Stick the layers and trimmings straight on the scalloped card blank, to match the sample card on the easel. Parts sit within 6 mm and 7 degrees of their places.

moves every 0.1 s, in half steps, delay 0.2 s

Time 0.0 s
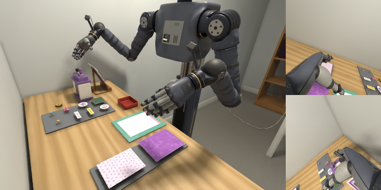C526 R409546479517547414408539503096t515488623i521606624m504606625r487607622l472604602e476566555 L506560364426558535545502589096t515512623i521394624m504394625r487393622l472396602e603582410

hold
R500496500 L500496500
R500486500e500486500 L500486500e500486500
R500472500e502472499 L500472500e501470502
R500460500e500460500 L502460499e501460502
R501450502e496454501 L503452500e499458496
R500446500e493454501 L500448500e496458493
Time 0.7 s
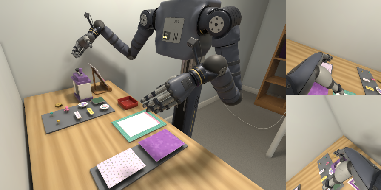C526 R409541479517547414408539503096t515488623i521606624m504606625r487607622l472604602e476560555 L506555364426558535545502589096t515512623i521394624m504394625r487393622l472396602e603577410

R500454500e497456500 L500454500e499458496
R500460500e500458500 L500458500e500458500
R500460500e503458500 L500460500e501458502
R500456500e500458500 L500456500e499458498
R502458499e500458500 L500458500e500458500
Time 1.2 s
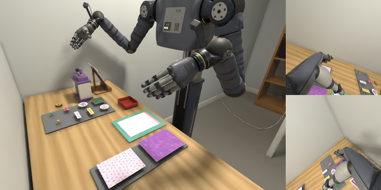C526 R409528479517547414408539503096t515488623i521606624m504606625r487607622l472604602e475548555 L506542364426558535545502589096t515512623i521394624m504394625r487393622l472396602e602565409

R500460500e503460500 L500460500e501458502
R500458500e500458500 L500460500e500458500
R500460500e500460500 L500460500e500460500
R500462500e502460499 L500460500e501460502
R500466500e506462500 L500466500e502458506
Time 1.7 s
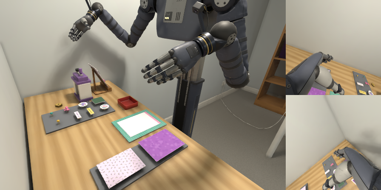C526 R409517479517547414408539503096t515488623i521606624m504606625r487607622l472604602e475537555 L506531364426558535545502589096t515512623i521394624m504394625r487393622l472396602e602554409

R500474500e510466499 L500474500e503462510
R500488500
hold
hold
hold
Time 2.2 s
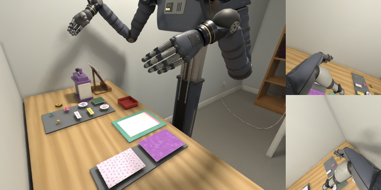C526 R410512479517547414408539503096t515488623i521606624m504606625r487607622l472604602e477531555 L506526364426558535545502589096t515512623i521394624m504394625r487393622l472396602e603547410

hold
hold
B505500508
B515500525
R498500494 L499500496 B525501543
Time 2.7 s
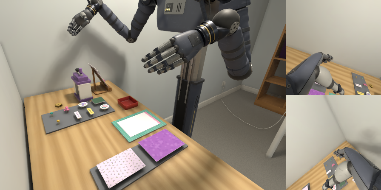C526 R409511478517547414408539503096t515488623i521606624m504606625r487607622l472604602e475531554 L506525364426558535544503590096t515512623i521394624m504394625r487393622l472396602e603547410

B530501552
B529501548
B522501536
B511500518
R509494516 L507494512
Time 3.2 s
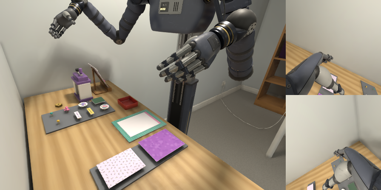C526 R400512443531548418409539488096t515488623i521606624m504606625r487607622l472604602e454531531 L514526346422558523529502596096t515512623i521394624m504394625r487393622l472396602e603547409

hold
hold
hold
hold
hold
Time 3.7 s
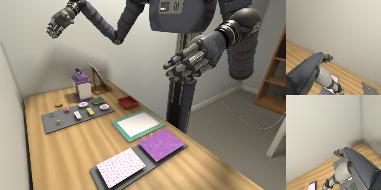C526 R401511444531547418409539488096t515488623i521606624m504606625r487607622l472604602e454531530 L516525347421558522529503596096t515512623i521394624m504394625r487393622l472396602e603547409

L502498503
hold
hold
hold
Lr500501500
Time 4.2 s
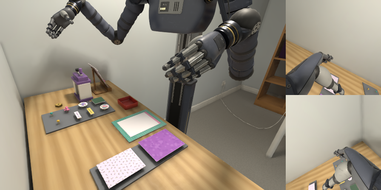C526 R401511444531547418409539488096t515488623i521606624m504606625r487607622l472604602e454531530 L516525347421558522529503596096t515512623i521394624m504394625r487393622l472396602e603547409

Li501500500m501500500r500518501l500505503
Li502500500r501547490l503533506
Li502500500m502500500r502562461l507560489
Lr502543450l507556460
Lr501516458l502528455
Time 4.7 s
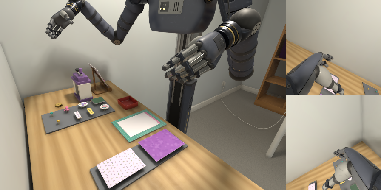C526 R401511444531547418409539488096t515488623i521606624m504606625r487607622l472604602e454531530 L516525347421558522529502596096t515512623i523395624m505394625r488443609l476433607e603547409

Lr501502481
Ll501500492
L501502502t500497501i500506501m500503500r500500498l501500496
L506522510491502496500t500489501i500515501m500512500r500500499
L513546522482506492500t500488501i501514501m500512500
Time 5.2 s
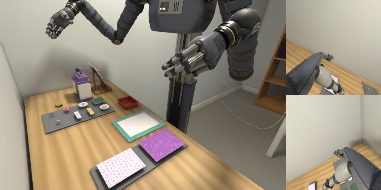C526 R401511444531547418409539488096t515488623i521606624m504606625r487607622l472604602e454531530 L516525347421558522529502596096t515512623i523396625m506394625r490460567l479462562e603547409

L518566531475508489500t500488500i501511500m500512500
L521576536471508487500t500489500i500511500m500512500
L522580538469508486500t500488500i500511500m500512500
L522582538469508486500t500487500i500511500m500512500
L522582538470508485500t500489500i500512500m500512500
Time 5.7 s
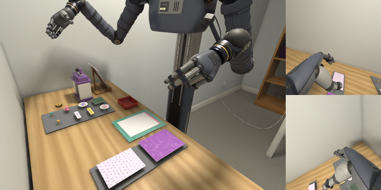C526 R401511444531547418409539488096t515488623i521606624m504606625r487607622l472604602e454531530 L521543354429569512536521591061t515492624i524418626m506415625r490460566l479461560e614542427

L522582538470510485500t500490500i500513500m500512500
L522582538469510486500t500491500i500506500m500512500
L522582538470510488500t500490500i500506500m500505500
L522582538471508487500t500495500m500505500
L521582536470508485500t500495499i499506499m500504499r500500499l500500499
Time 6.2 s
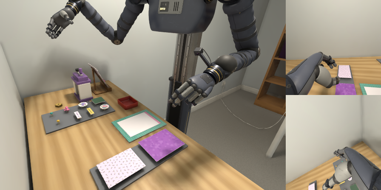C526 R401511444531547418409539488096t515488623i521606624m504606625r487607622l472604602e454531530 L527566364439579496548540578029t515476625i524432626m506432625r490460566l479461560e627532437

L521582536469508486500t500498500i500501500m500502500r500500499
L522582538469510486500t500494499i500503499m500503499
L522582538470510485500t501486496i499506498m500506498r500500498l501500498
L522582538471508487500t500500501i500498500m500499500r500500501l501500500
L520574535472508488500t500505501m500497501l500500501
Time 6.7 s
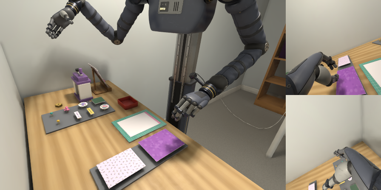C526 R401511444531547418409539488096t515488623i521606624m504606625r487607622l472604602e454531530 L533588374449583477560553561013t515467623i523439625m506438624r490460565l479461559e633527437

L514560529478508490500
L507536517487504494500
L503514505
hold
hold
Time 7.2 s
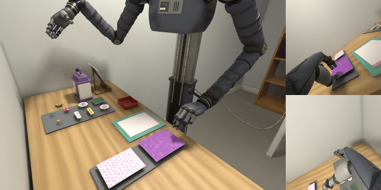C526 R401511444531547418409539488096t515488623i521606624m504606625r487607622l472604602e454531530 L537601379454582466566558548021t515471624i524435625m506435625r490460566l478461560e631529438

L497512495
L493524492
L492530493
L492530493
L490528490
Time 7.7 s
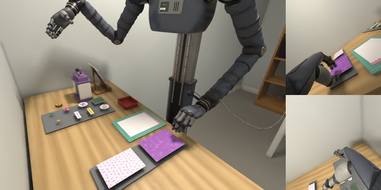C526 R401511444531547418409539488096t515488623i521606624m504606625r487607622l472604602e454531530 L536605378454582466566557548021t515471624i524435625m506435625r490460566l478461560e629531436

L486522487
L482514485
L480504486
L488502491
Lt499501501
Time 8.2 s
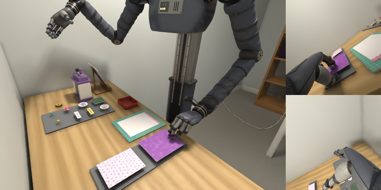C526 R401511444531547418409539488096t515488623i521606624m504606625r487607622l472604602e454531530 L532610375454582466566557548020t515470624i524435625m506435625r490460566l478461560e624535432

L499502498
hold
Lt499502501
hold
hold
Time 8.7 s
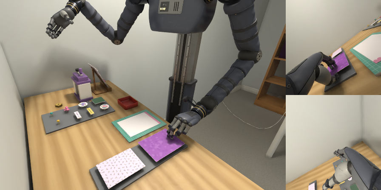C526 R401511444531547418409539488096t515488623i521606624m504606625r487607622l472604602e454531530 L531610375454582466566557549019t515470624i524435625m506435625r490460566l478461560e624536432

Lt499503500e509498483
Lt500504500e514496469
Le516496463
Le513494462
Lt500504501e514494460
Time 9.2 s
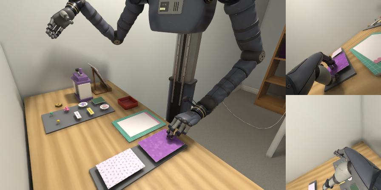C526 R401511444531547418409539488096t515488623i521606624m504606625r487607622l472604602e454531530 L531610374454582466566557549020t515470624i524435625m506435625r490460566l478461560e626535427

Lt500505501e513494455
Le513494451
Le510492446
Lt499503501i500501500m500501500e506492443
L500500500t500497500i500505500m500505500e504492459
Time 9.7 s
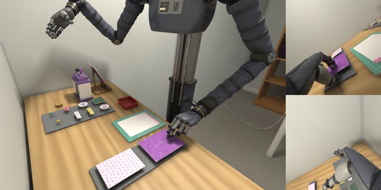C526 R401511444531547418409539488096t515488623i521606624m504606625r487607622l472604602e453531530 L531610374454582466566557549020t515470624i524435625m506435625r490460566l478461560e629534415

hold
L498496501t500496500i500505500m500505500
L498494501t500496500i500505500m500505500
L500494500i500505500m500499500
L499496498t500496500i500505500
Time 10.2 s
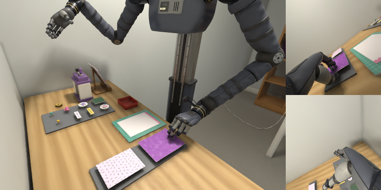C526 R401511444531547418409539488096t515488623i521606624m504606625r487607622l472604602e454531530 L531610375454582466566557549009t515466624i524441625m506441625r490460566l478461560e630533410

L499496498t500496500i500506500
L499496498t500496500i500501500
L500496500t500497498i499503498m500503499r500500499l501500499
L500496500t500492497i498505497m500505498r500500497l501500498
L496488498t501489496i498508497m500507498l501500497
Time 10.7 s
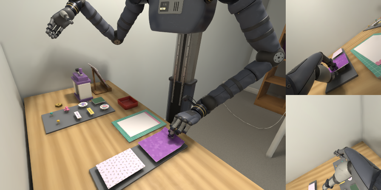C526 R401511444531547418409539488096t515488623i521606624m504606625r487607622l472604602e454531530 L531608374454582466566557549004t516462624i524445626m506440625r490460566l479461560e630532410

L490476494m500505498r500500497
L485462490i499508497r500500497l501500497
L480452486i498508497m500503499r500500497
L476440482t501492497i498508497r500500497l500500498
L473432481t501491497r500500497l500500498e499502538
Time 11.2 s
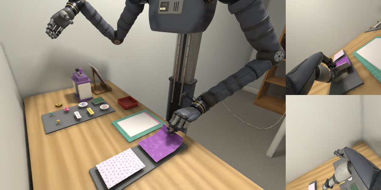C526 R401511443531547418409539488096t515488623i521606624m504606625r487607622l472604602e454531530 L528601372454582466566557549000t516459623i524447625m506445623r490460561l479461555e631531413

L478424483l500500498e499500542
L484418484e511492512
L481422495m500503499r500499498l500499498e518486467
L464438514e503496450
L445458532e479516468
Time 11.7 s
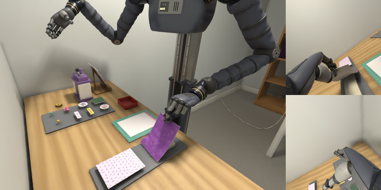C526 R401511444531547418409539488096t515488623i521606624m504606625r487607622l472604602e453531530 L522581368454582466566557548000t515459623i523448625m506445624r490460558l479461553e633530416

L428478547m499504498r499499499l500499499e455536494
L418488554e438548513
L418494557500498500500e431550524
L419496556r500498499l500499500e426546532
L419498556e424540537
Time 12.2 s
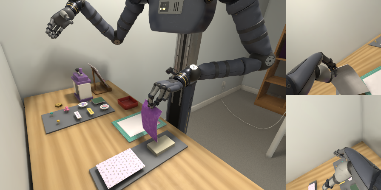C526 R401511444531547418409539488096t515488623i521606624m504606625r487607622l472604602e453531530 L503575381454582466566557549000t515459623i523448625m506446624r490459556l478459551e621539415

L425504558e428532544
L437510562e437522543
L465524560500500500500e465510532
L513544546
L547556537e536482534
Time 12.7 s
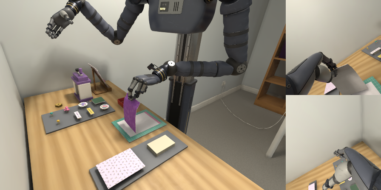C526 R401511444531547418409539488096t515488623i521606624m504606625r487607622l472604602e453531530 L486577396455582465566557549000t515459623i523448625m506446624r490457556l478458551e605547426

L557558534
L550556534
L539552528
L530548524
L522542517i499506498m500505498
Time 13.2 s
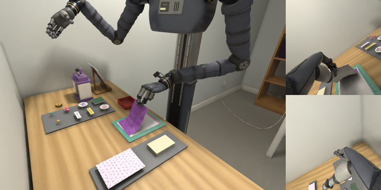C526 R401511444531547418409539488096t515488623i521606624m504606625r487607622l472604602e453531530 L498592406454582465565557549000t515459623i523448625m506446624r490457556l478458551e613542431

L515532510
hold
L503504501
hold
hold
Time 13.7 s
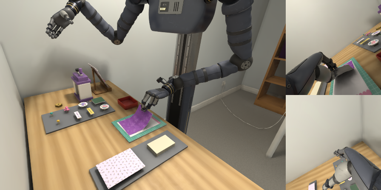C526 R401511444531547418409539488096t515488623i521606624m504606625r487607622l472604602e453531530 L501598408454582466565557549000t515459623i523448625m506446624r490457556l478458551e614542429

L504510507500496500500
L508520514500492500500
L510524517500490500500
L511524515500490500500
L510526513
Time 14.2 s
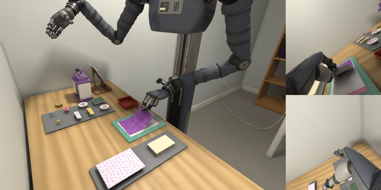C526 R401511444531547418409539488096t515488623i521606624m504606625r487607622l472604602e453531530 L503602410456582463563557552000t515459623i523448625m506446624r490457556l478458551e612543432

L510526510
L510526506500498500500t501490497m499505497
L510524506
L505514504
L501506502
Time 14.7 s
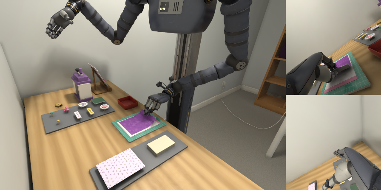C526 R401511443531547418409539488096t515488623i521606624m504606625r487607622l472604602e453531530 L506609413457582462561557555000t515459624i523448625m505446623r490457556l478458551e610543432

hold
hold
Lt501492497i499505498m500504498
Lt500497499i500502499m500501499
Lt500501500i500499500m500499500
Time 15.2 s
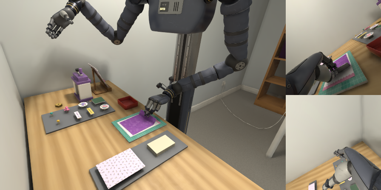C526 R401511444531547418409539488096t515488623i521606624m504606625r487607622l472604602e453531530 L506609413457582462561557555000t515459624i523448625m505446623r490457556l478458551e610544432

Lt500502500i500498500m500498500
Lt500503500i500497500m500497500
Lt500504500i500496500m500496500
Lm500498500
Lt500503500i500495500m500499501r500501504l501502502
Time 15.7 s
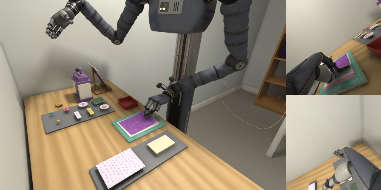C526 R401511444531547418409539488096t515488623i521606624m504606625r487607622l472604602e453531530 L506609413457582462561557555004t515463624i524444625m505443623r490457556l478458551e610544432

Lt500502500m501499501l501502503
Lt500502500m501498501r500502507l501502506
Lm501498501
Lr500500503l500501503
Lr500500502l500500502
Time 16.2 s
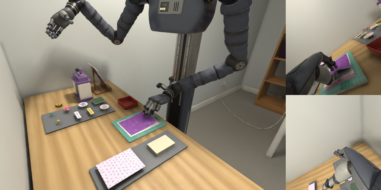C526 R401511444531547418409539488096t515488623i521606624m504606625r487607622l472604602e453531530 L506609413457582462561557555011t515466624i524439625m506440625r490459563l479461557e610544432

Lr500500502
Ll500500502
Lr500500502
hold
L501500502
L512502509
L523502516
L528498521
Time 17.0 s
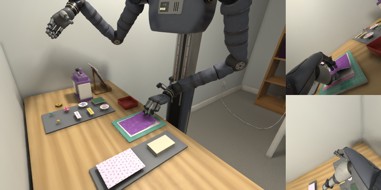C526 R401511444531547418409539488096t515488623i521606624m504606625r487607622l472604602e453531530 L507610414457582462561557555012t515467624i524439625m506440625r490459566l478461560e611543432

L525492520
L517482513
L508474507e518490499
L504480502
hold
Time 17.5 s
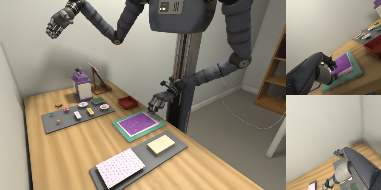C526 R401511444531547418409539488096t515488623i521606624m504606625r487607622l472604602e453531530 L512606418457582462561557555012t515467624i524439625m506440625r490459566l478461560e616541433

hold
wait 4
L476496479504504495500
L452492456509506488500
L436486445511506487500
L432484442511508487500e460522484
